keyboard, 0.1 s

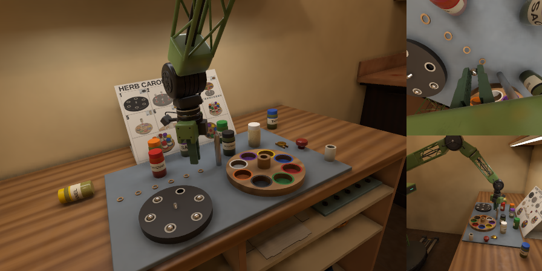R -56 317 553, 0 100 0, 20 0 98, 15. Base. Camera 372, -4 39 92, 99 11 0

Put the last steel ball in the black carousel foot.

> a9 f1 s21 x3
